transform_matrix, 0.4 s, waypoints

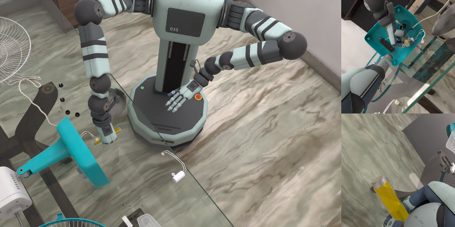R 569 -227 56, -18 -30 -94, 70 63 -34, 0, tips 14 35 103, 15 42 104, 5 39 52, -9 36 47. L 386 35 101, 23 -18 -96, -74 60 -29, 24, tips 47 -87 62, 23 -122 80, 4 -126 89, -15 -121 82. Camera 1059 -27 1133, -51 3 -86, -13 99 11
right matrix: -0.694 0.698 -0.177 0.569 0.713 0.633 -0.301 -0.227 -0.098 -0.335 -0.937 0.056; gripper: 0.000; thumb: 0.014 0.035 0.103; index: 0.015 0.042 0.104; middle: 0.005 0.039 0.052; ring: -0.009 0.036 0.047
left matrix: -0.632 -0.741 0.227 0.386 -0.775 0.604 -0.183 0.035 -0.001 -0.292 -0.956 0.101; gripper: 0.024; thumb: 0.047 -0.087 0.062; index: 0.023 -0.122 0.080; middle: 0.004 -0.126 0.089; ring: -0.015 -0.121 0.082

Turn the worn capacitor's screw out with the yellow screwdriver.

right matrix: -0.646 0.762 0.041 0.572 0.758 0.647 -0.080 -0.226 -0.087 -0.021 -0.996 0.055; thumb: 0.017 0.064 0.086; index: 0.020 0.017 0.088; middle: 0.005 0.038 0.052
left matrix: -0.631 -0.741 0.228 0.386 -0.775 0.604 -0.183 0.035 -0.002 -0.292 -0.956 0.101; thumb: 0.047 -0.087 0.063; middle: 0.004 -0.129 0.086
